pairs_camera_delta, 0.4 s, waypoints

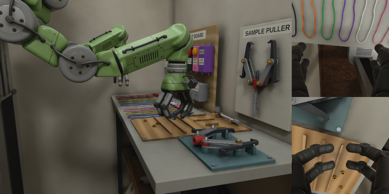R 93 71 725, -2 99 16, -85 6 -52, 20, tips 18 -18 131, 18 18 130, -18 18 131, -18 -18 131. L -136 -80 1205, 1 98 18, 31 17 -94, 126, tips 18 74 147, 18 -74 147, -18 -74 147, -18 74 147. Base. Camera 259, -1 -98 -18

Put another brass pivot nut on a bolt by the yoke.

R: position x=-50 y=-6 z=+51 rotation rx=+2.1 ry=-44.4 rz=-5.4 grip=+1 thumb thumb_x=+0 thumb_y=-1 thumb_z=+0 index index_x=+0 index_y=+0 index_z=+0 middle middle_x=+0 middle_y=+0 middle_z=+0 ring ring_x=+0 ring_y=+0 ring_z=+0 | L: position x=+0 y=+0 z=+0 | base forward=+0 left=+0 turn_left=+0.0
